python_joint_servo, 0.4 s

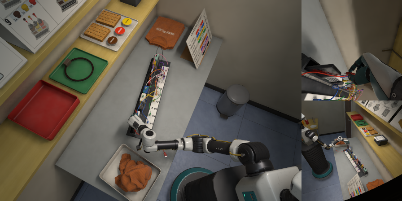R joints 19 24 79 -37 -70 25, 485 -565 186, -19 -67 -72, 81 -52 27, 0, tips 11 37 124, 16 54 126, 7 44 67, -10 41 60, -22 41 54. Torso joints 440. Base. Camera 492 -98 1352, -10 -44 -89, -98 18 2
arm.servo_j([0.334, 0.427, 1.375, -0.644, -1.227, 0.442])
arm.gripper.move(0.000)
arm.move_thumb(0.011, 0.037, 0.124)
arm.move_index(0.016, 0.054, 0.126)
arm.move_middle(0.007, 0.044, 0.067)
arm.move_ring(-0.010, 0.041, 0.060)
arm.move_little(-0.022, 0.041, 0.054)
torso.move(0.440)
base.move(0.000, 0.000, 0.000)

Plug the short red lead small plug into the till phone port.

arm.servo_j([0.386, 0.461, 1.476, -0.381, -1.360, 0.424])
arm.move_thumb(0.013, 0.042, 0.123)
arm.move_index(0.017, 0.049, 0.124)
arm.move_little(-0.021, 0.041, 0.054)
